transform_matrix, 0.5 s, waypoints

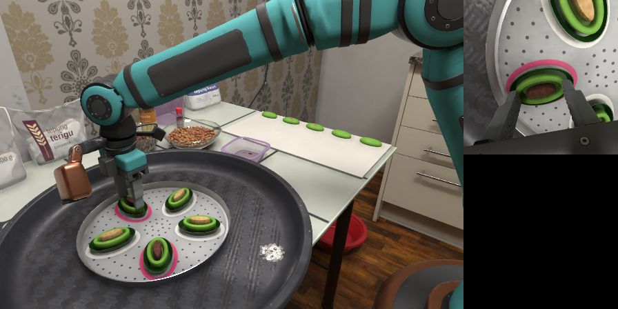R 829 294 44, 0 0 -100, -98 21 0, 54. Camera 343 678 449, 45 -76 -46, -87 -50 -2
matrix: -0.215 -0.977 0.001 0.829 -0.977 0.215 -0.001 0.294 0.001 -0.001 -1.000 0.044; gripper: 0.054

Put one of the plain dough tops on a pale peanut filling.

matrix: -0.210 -0.978 0.003 0.826 -0.978 0.210 0.000 0.291 -0.001 -0.003 -1.000 0.062
